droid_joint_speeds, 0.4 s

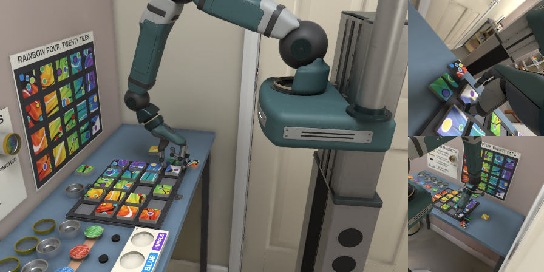R joints 14 61 100 56 166, 397 -90 38, 1 14 -99, -100 5 0, 30, tips 15 16 124, 15 77 125, 7 45 64. Torso joints 778. Base. Camera 227 899 593, 7 -91 -41, -100 -9 2

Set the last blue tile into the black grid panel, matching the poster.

[0.31, 0.05, -0.29, 0.41, -0.77, 0.67, 0.000, 0.000, 0.000, 0.000, 0.004, 0.000, 0.000, -0.002, 0.024, 0.000, 0.000, 0.000, 0.000]
